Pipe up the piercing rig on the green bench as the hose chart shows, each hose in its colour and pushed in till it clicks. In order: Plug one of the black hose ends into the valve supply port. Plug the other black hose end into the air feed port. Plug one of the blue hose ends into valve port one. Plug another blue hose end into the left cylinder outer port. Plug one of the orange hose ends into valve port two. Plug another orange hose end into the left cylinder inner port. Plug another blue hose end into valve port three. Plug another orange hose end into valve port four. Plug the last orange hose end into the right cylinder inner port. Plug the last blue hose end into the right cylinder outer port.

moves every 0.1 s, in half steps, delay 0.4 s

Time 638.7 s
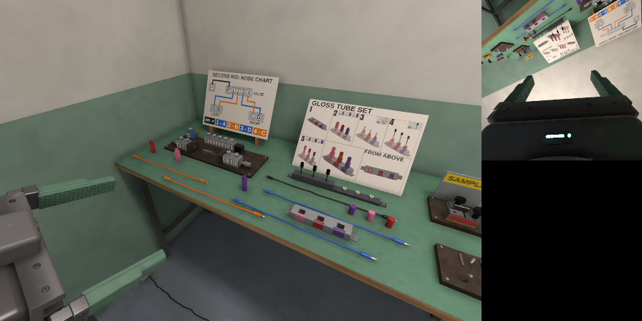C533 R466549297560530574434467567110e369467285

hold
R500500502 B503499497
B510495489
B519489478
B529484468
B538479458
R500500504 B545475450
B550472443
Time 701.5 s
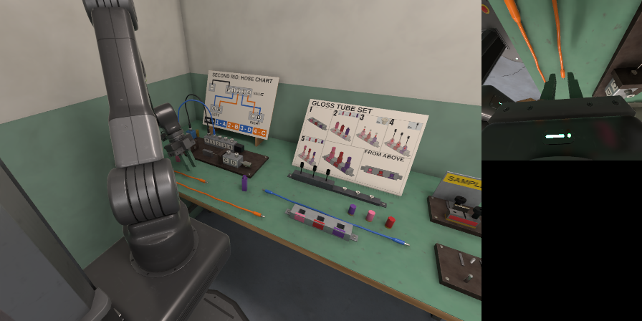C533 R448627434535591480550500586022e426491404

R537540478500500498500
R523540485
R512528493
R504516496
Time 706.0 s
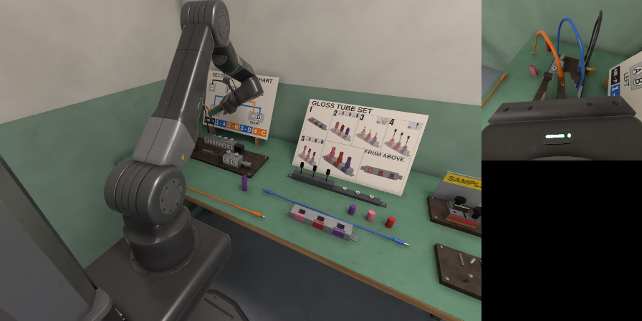C533 R463593493416550520518492598011e479504416

R500534500
R500520498
R500508498
R500502498
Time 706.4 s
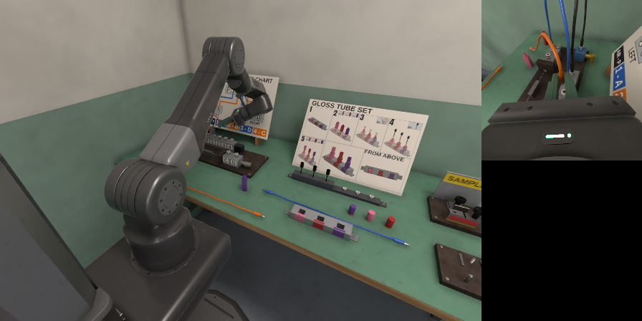C533 R471608499411543515516500599011e487523426

hold
hold
R498502498500500502500
R496508498
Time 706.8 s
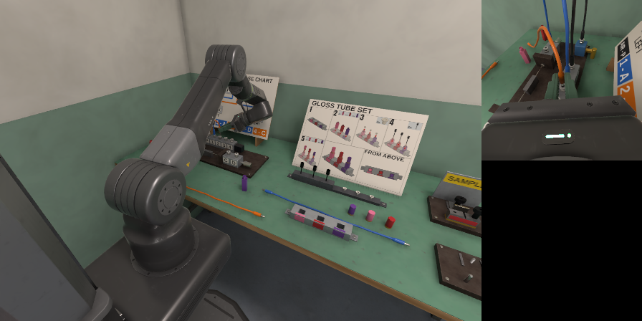C533 R471614499411543515516500599011e488527427

R498514498500500502500
R498514498
R500510498
hold
hold
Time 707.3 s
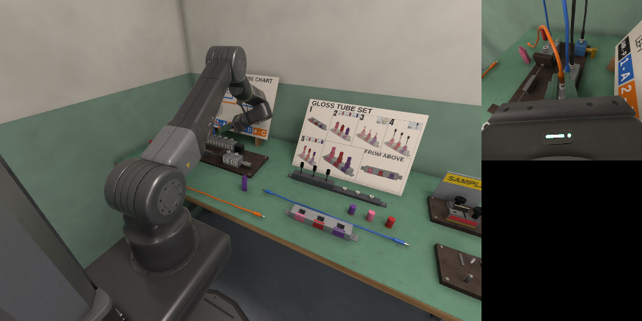C533 R471615499410542515516500599011e488528428

hold
R500504498
R500512498
R500520498
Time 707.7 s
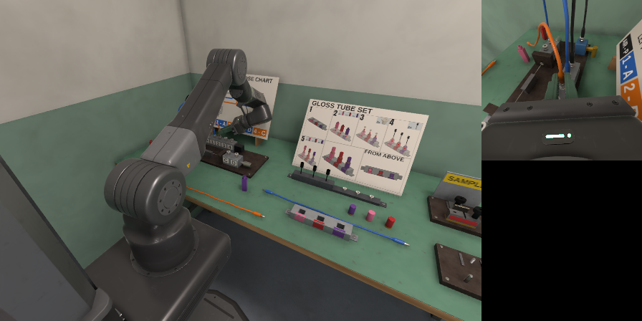C533 R471617499410541515516500599011e489530429

R498522498
R498524498
R498528498
R498522498
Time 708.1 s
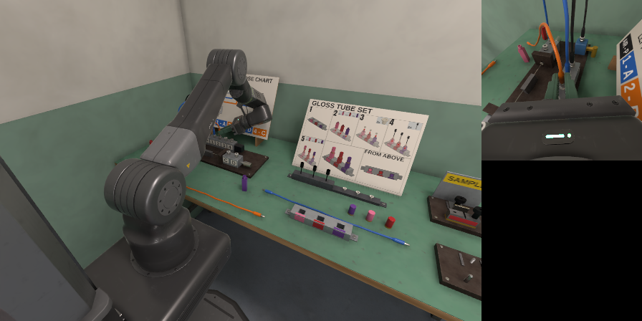C533 R471617499410541515516500599011e489530429

hold
hold
R498514498
R498506498
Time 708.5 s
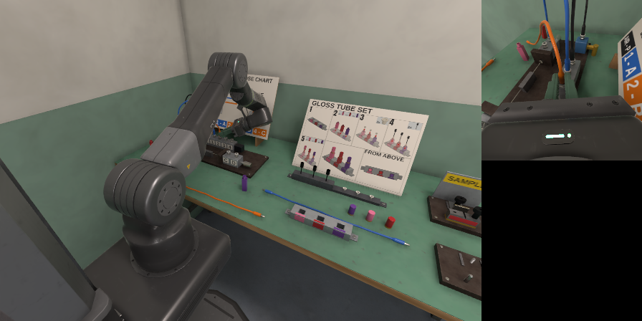C533 R471619499409540515516500599011e489533430

R498500498
R500496498
hold
hold
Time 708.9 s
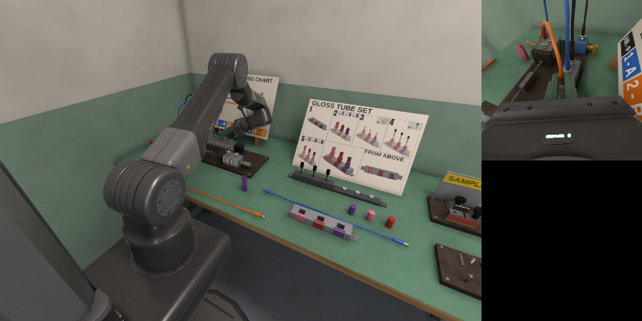C533 R471619499409540515516500599011e489533430

hold
R500496498
hold
hold
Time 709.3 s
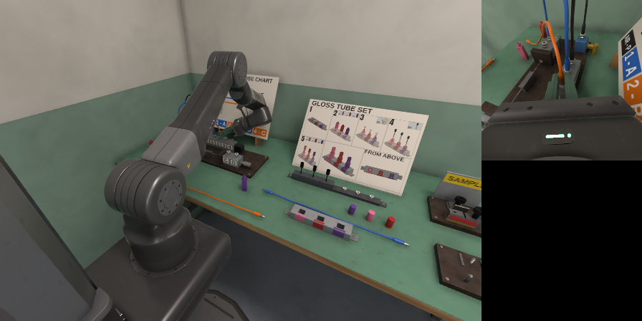C533 R471619499410541515516500599011e489531429

hold
hold
hold
R500498498
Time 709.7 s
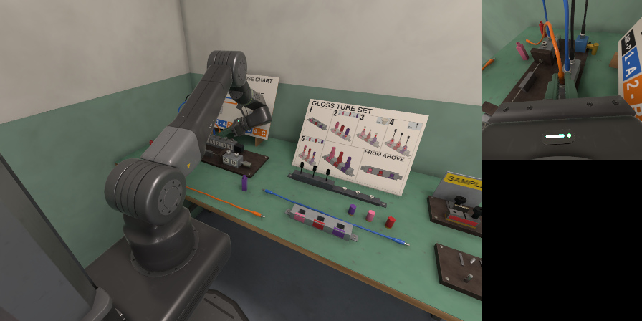C533 R471619499410542515516500599011e489531429

hold
hold
hold
hold
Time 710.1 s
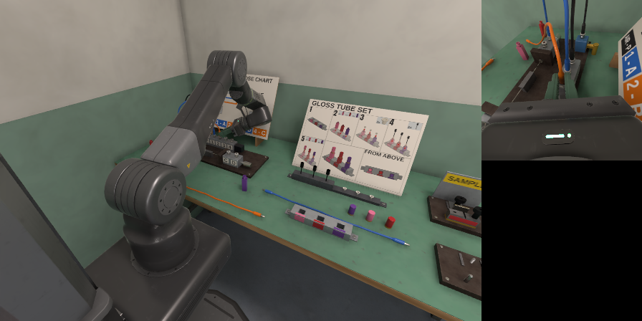C533 R471619499410542515516500599011e489531429

hold
hold
hold
hold
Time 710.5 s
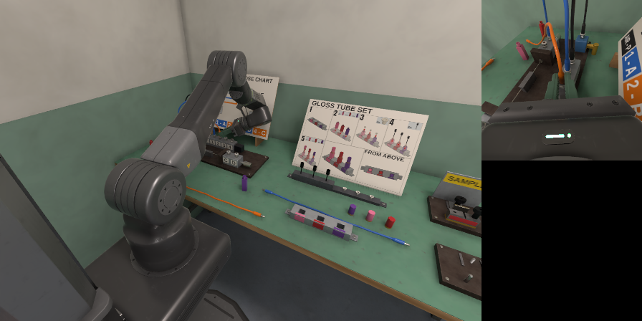C533 R471619499410542515516500599011e489531429

R500498498500500500511
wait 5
R504496498
R514492495
R525484488496502500500
R529474478490504499500
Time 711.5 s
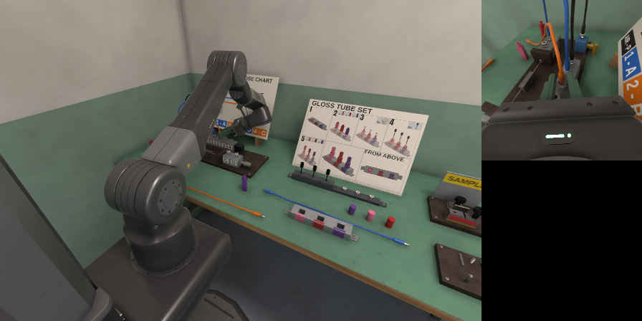C533 R471619499410542515516500599022e489531429

R510464467478508495500
R459460458461514490500
R417458453451516487500
R399458448445518485500
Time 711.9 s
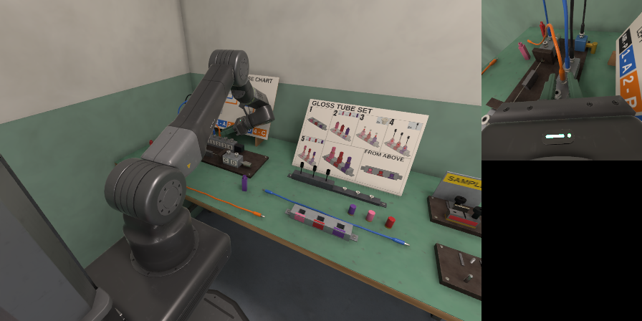C533 R475617497411542515517503598022e490530428

R399460448443522485500
R401464450443524483500
R405472454443528481500
R411482461445532479500
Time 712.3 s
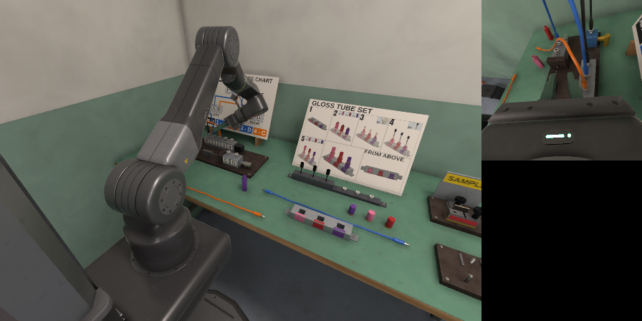C533 R464609488416553510529529591022e483515423

R420492467445534477500
R426500474446538475500
R433510480450540473500
R439518486454542471500
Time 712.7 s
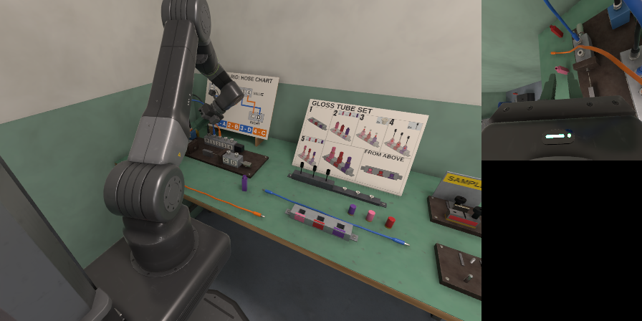C533 R441602477426568500555560559022e462496413

R443524489456544469500
R446528495458546469500
R448534501464548468500
R450540505468552468500
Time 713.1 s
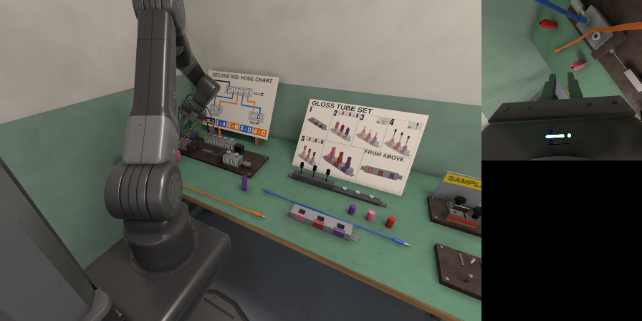C533 R426604473441580491579560515022e449493410

R452544509472554468500
R455548517480556465500
R459550521484556465500
R463548518486552469500
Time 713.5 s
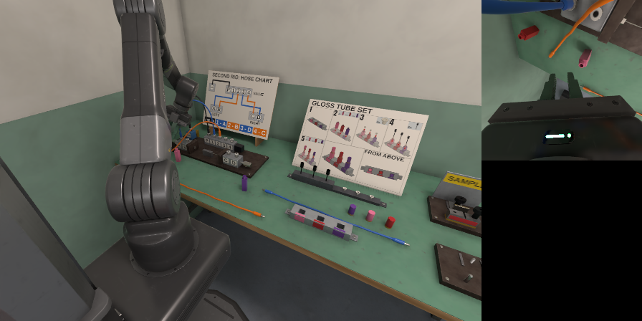C533 R416611473456589486588540476022e439494411

R471540516490544475500
R479528511495532480500
R488516507497520488500
R496506502
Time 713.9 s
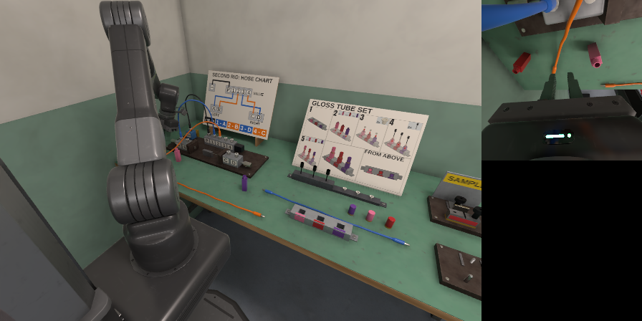C533 R406621477474596486576512437022e427501415

R500500498500502500500
hold
hold
R491504491498502504500
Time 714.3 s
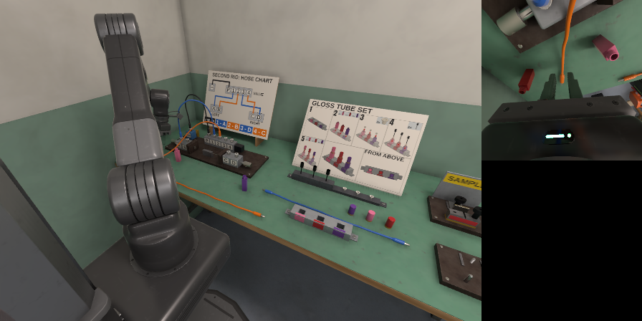C533 R402627479484598487562500422022e420507418

R481514483495506508500
R468524474491510513500
R462530470489512515500
R468536474491512513500
R479538481495508510500
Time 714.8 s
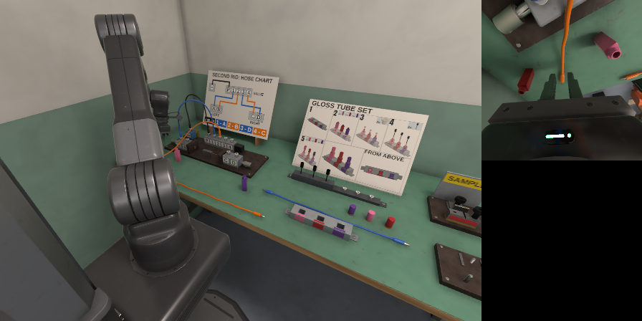C533 R400628478481597486561500421022e420507418

R489528491
R498518496
hold
hold
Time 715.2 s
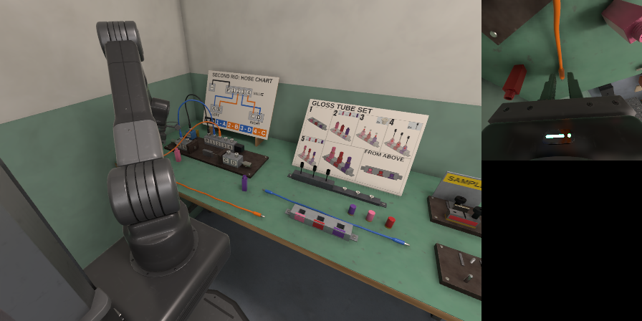C533 R393637472470594481554500416022e418512421

R502498498500500500478
hold
hold
hold
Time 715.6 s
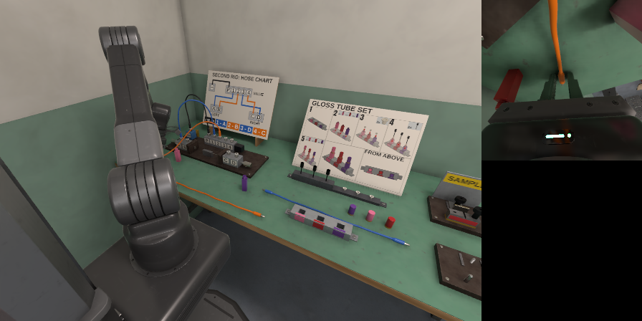C533 R393639472470593480554500416022e417514422

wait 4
R500478498
R502458498500500496500
R512436503499502480500
R525424509498502462500
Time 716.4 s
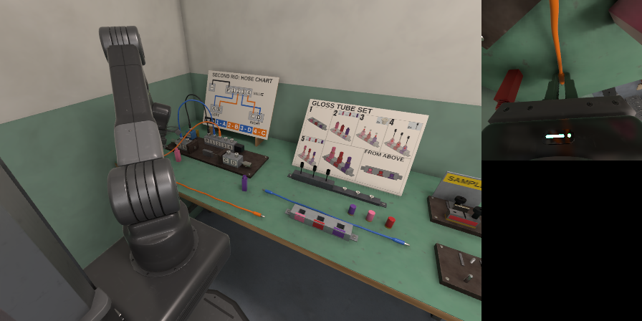C533 R393639472470593480554500416011e418514423

R539418516499504446500
R553420521498504434500
R570432530504504430500
R584450535512504429500
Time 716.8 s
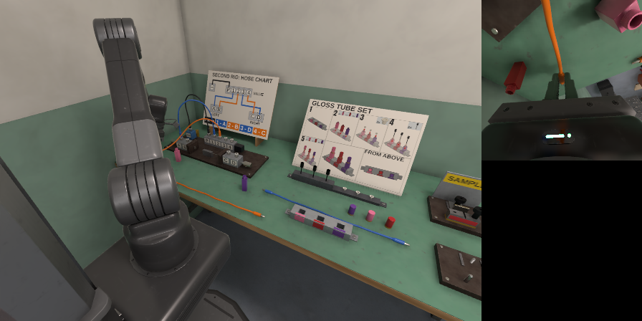C533 R395629473479596480553494415011e417509419

R594470536522502433500
R594480536528500436500
R582484535536496440500
R564484532543492443500
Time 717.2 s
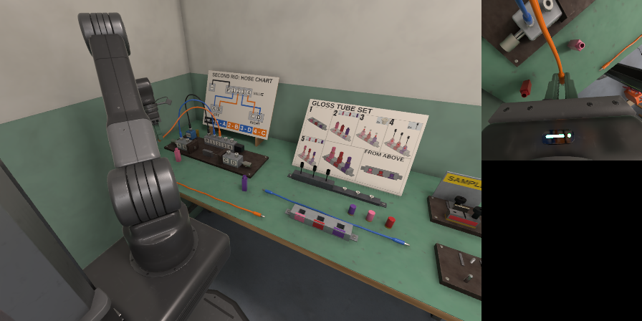C533 R410613480530594483540472413011e411507415

R546486525549488447500
R533490520551486451500
R521506515540488461500
R513524509525492476500
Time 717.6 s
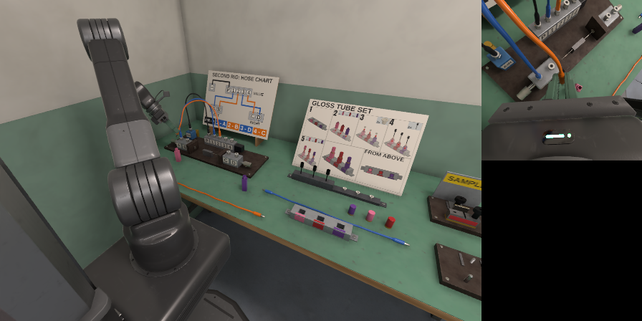C533 R425610487564577503530478407011e409509416

R506526504513496489500
R504520500504498496500
R502510496
hold
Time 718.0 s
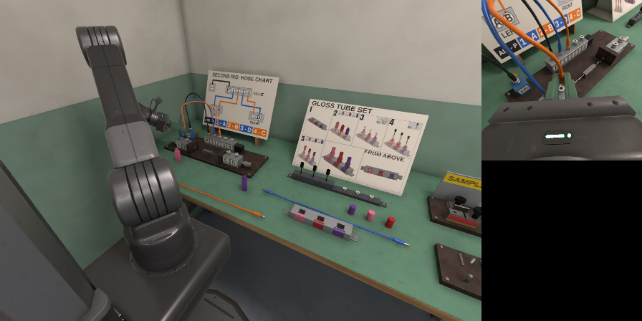C533 R432610492583546530534499406011e405515418

hold
hold
R502506500502500500500
R502514502502500498500
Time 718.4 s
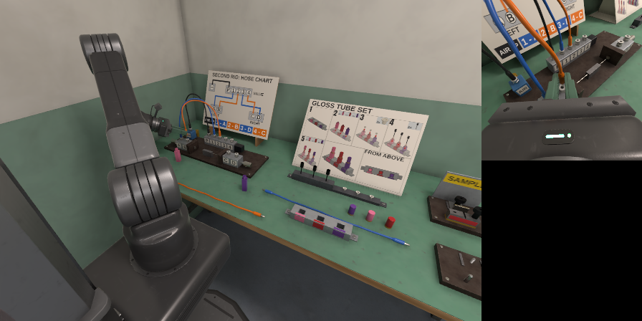C533 R432613492584544531535500406011e405518419

R502518500
R500516498
R500510498
hold
hold
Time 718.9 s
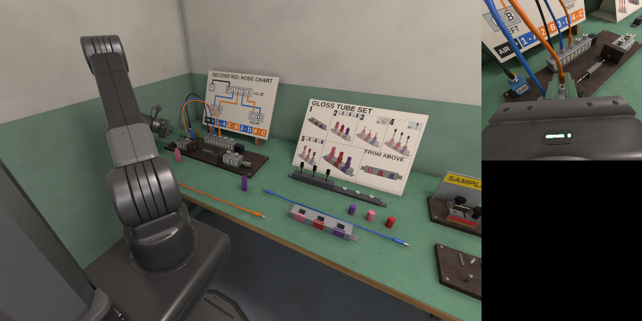C533 R432616493584543532535500406011e404520421

hold
hold
hold
R502512498
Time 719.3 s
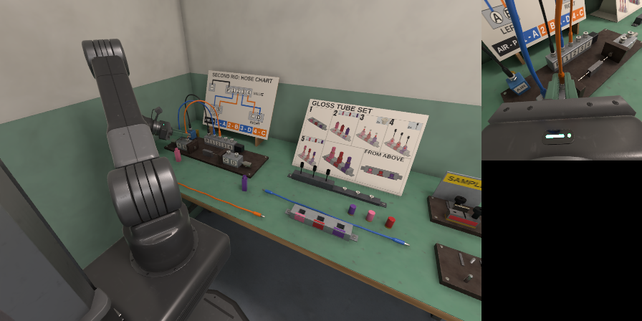C533 R432617493585543532535500406011e404521421

R502520498
R502522498
R502526498
R502528500
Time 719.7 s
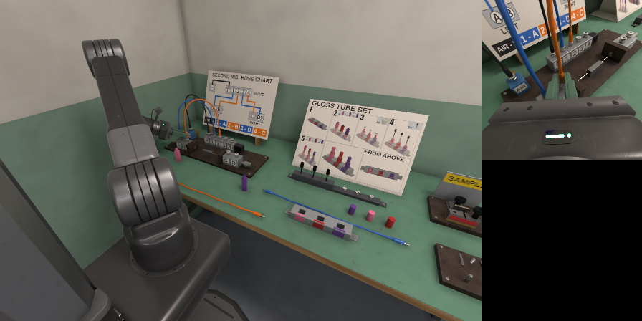C533 R432617493585543532535500406011e404522422

R504524500
hold
R504522500
R502514498
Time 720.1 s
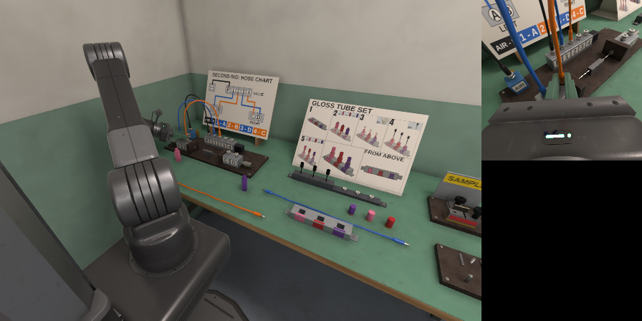C533 R432619493585542532535501406011e403524422

R502506498
R502502498
R502498498
hold
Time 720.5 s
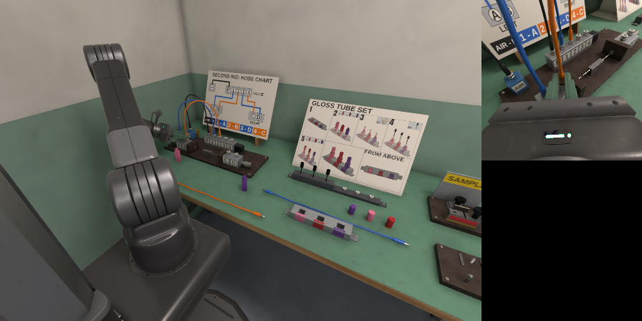C533 R432619493585541532535501406011e403524422

hold
R500496498500500500512
hold
hold
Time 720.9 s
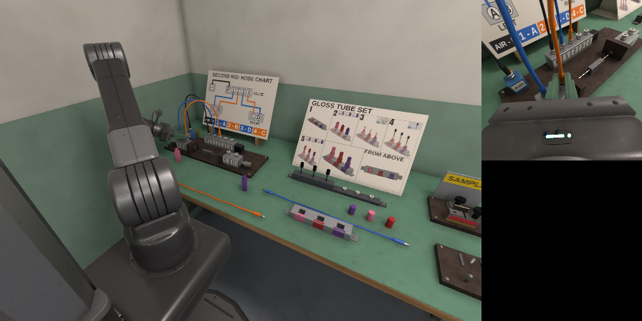C533 R432619493585543532535500406011e404523422

hold
hold
hold
R496498496
R485494491
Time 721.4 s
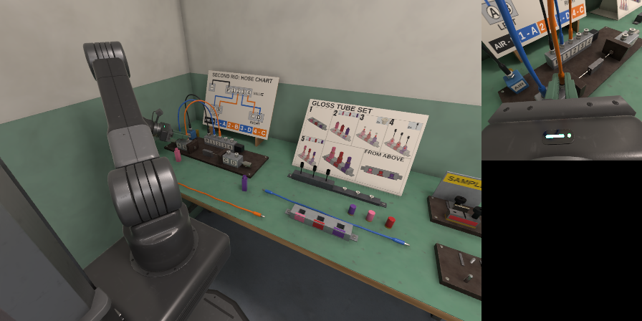C533 R432619493585543532535500406023e404523422

R469486482498498502500
R452476469494496502500
R475472453480492503500
R528478438460486508500
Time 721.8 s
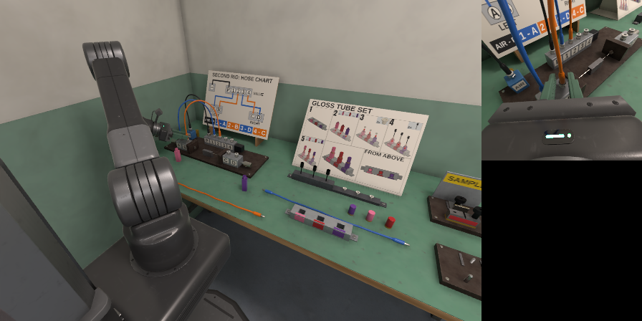C533 R430619492585543532535500406023e403522421

R572484429447482513500
R589484422439478514500
R589484420437476514500
R589482418437476514500
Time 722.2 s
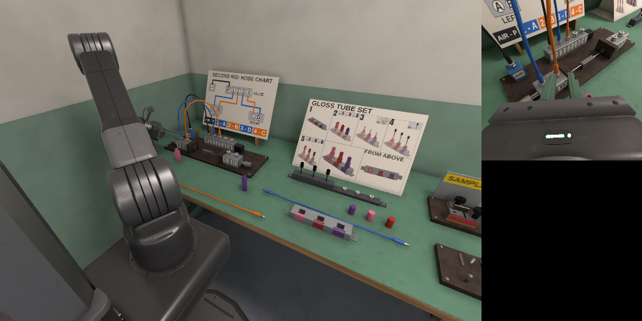C533 R425615485582548531540490409023e400517416

R591482418437478514500
R591480416437478514500
R593482418441476514500
R595482418445474513500
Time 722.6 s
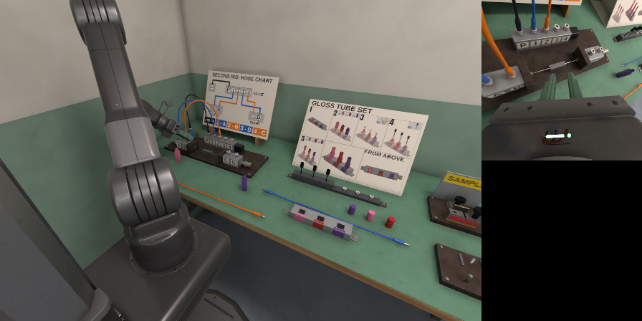C533 R444611468572567517557457430023e414499409

R597484418449474513500
R597486420455474513500
R600488424461474514500
R602490426467474514500
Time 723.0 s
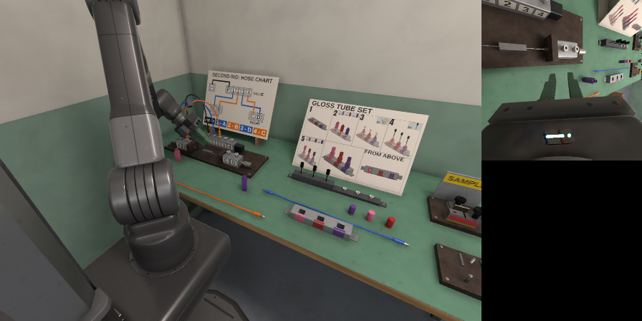C533 R467607449563578495573439471023e432487400

R602492426471474516500
R600494428475474516500
R602496430481474517500
R602498430483474517500
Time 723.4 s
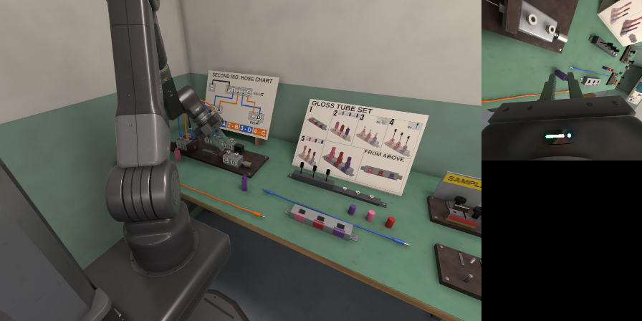C533 R489605433556581483582443505023e446481394

R602498430483476517500
R600500432483476517500
R602502432485474515500
R602504432485476515500
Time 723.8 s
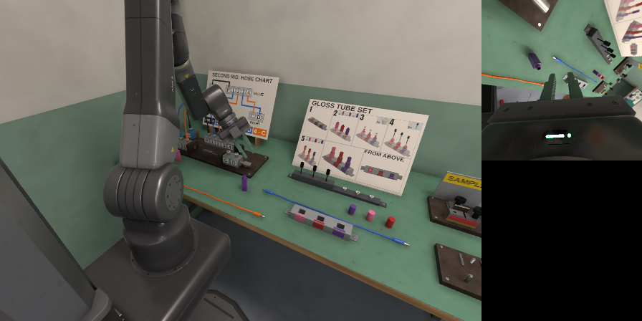C533 R509604420550584480586456527023e457478389

R602508432485478513500
R602514432487478511500
R602520432489478511500
R602524434491480509500
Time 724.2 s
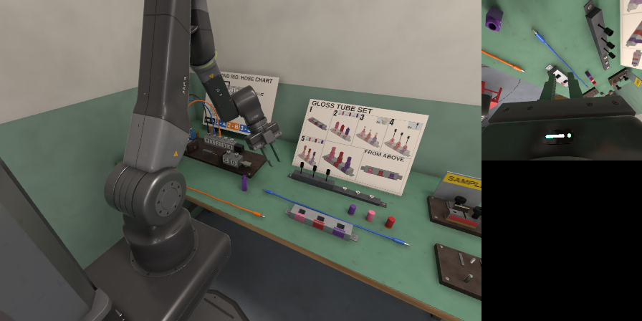C533 R531605405542588478583472548023e471477382

R600528434492482506500
R598532434492482506500
R598534434494482506500
R598536436494484504500
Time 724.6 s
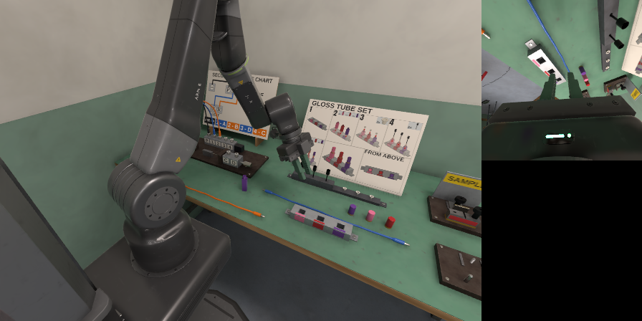C533 R556609389537590476575486564023e490481377

R598538436494484504500
R598538436494482504500
R594536438496484504500
R587532443496486504500
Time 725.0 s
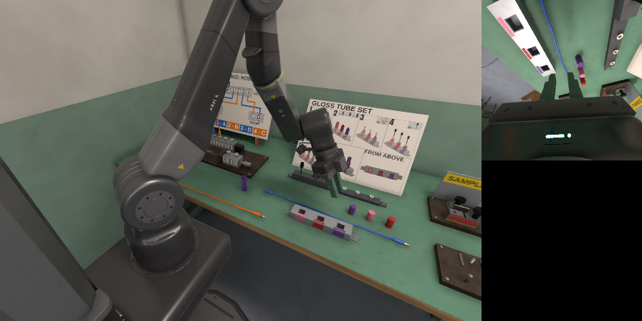C533 R577617375535591477567493574023e507489372

R571526454496488502500
R548518469498492500500
R525508482498496500500
R510500493
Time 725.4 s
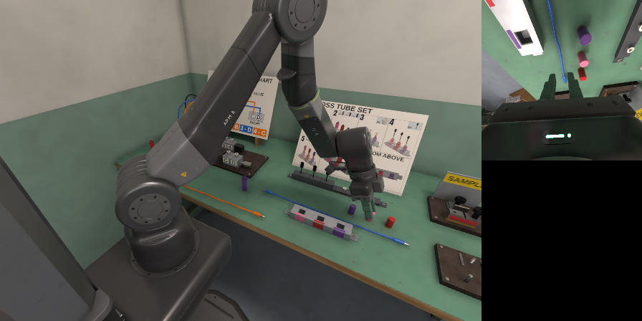C533 R598625361533592478558499582023e523499366

hold
R498500500
hold
hold
